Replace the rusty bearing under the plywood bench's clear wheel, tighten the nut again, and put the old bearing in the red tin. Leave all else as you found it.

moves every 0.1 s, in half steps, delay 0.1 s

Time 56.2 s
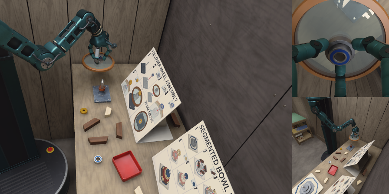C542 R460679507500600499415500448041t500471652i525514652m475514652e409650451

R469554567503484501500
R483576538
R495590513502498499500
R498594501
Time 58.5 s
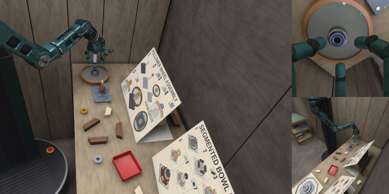C542 R458690511501600500417501445052t500466652i530517652m470517652e406652449

R542476405499522503500
R544494400498524501500
R543502403497522499500
R538522414498518501500
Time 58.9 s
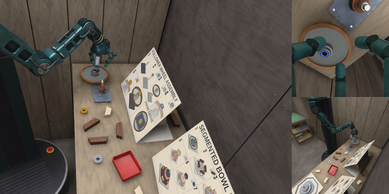C542 R466685491500600501409500459053t500465652i530517652m470517652e409656440

R529546432500516500500
R517570462
R505584488
R500576500
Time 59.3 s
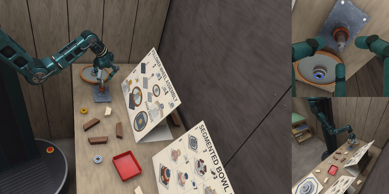C542 R472696479500600501405500467053t500465652i530517652m470517652e406659433

R498558501
R500530500
hold
R500500500
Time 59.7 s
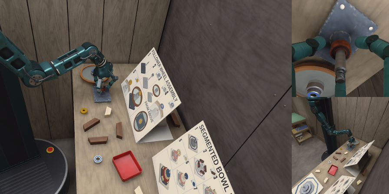C542 R472707480500600500406500467053t500465652i530517652m470517652e405660432

hold
Rt500502500i498499500m502499500
Rt500504500i496498500m504498500
hold
Rt500504500i496498500m504498500
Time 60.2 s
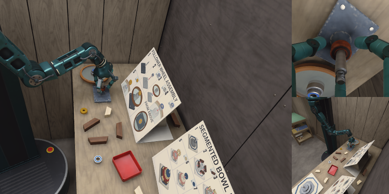C542 R472707480500600500406500467048t500468652i528516652m472516652e405660432

Rt500504500i496498500m504498500
Ri496498500m504498500
Rt500504500i496498500m504498500
Rt500504500i496498500m504498500
